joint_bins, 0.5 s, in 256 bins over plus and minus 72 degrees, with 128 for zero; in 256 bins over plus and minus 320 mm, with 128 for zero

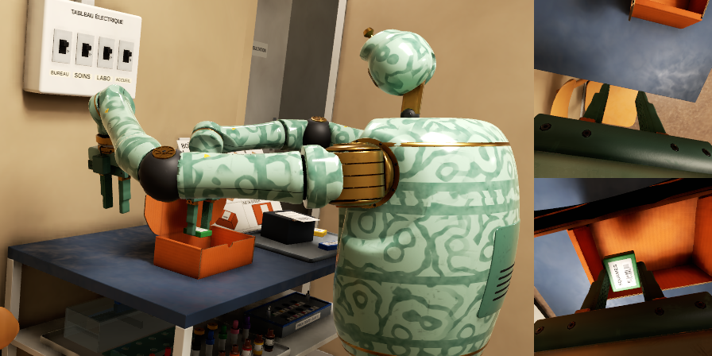R joints 104 -6 -102 60 -108 99 -148, 528 63 977, 0 0 -100, 2 -100 0, 41. L joints 87 37 -58 71 130 -133 -11, 588 272 1042, 0 -16 -99, -100 1 -1, 40. Torso joints 315. Base. Camera -373 1201 1317, 53 -84 -14, -83 -55 12

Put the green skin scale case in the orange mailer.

115 126 124 124 125 117 132 77 128 128 128 128 128 128 128 93 128 128 128 128
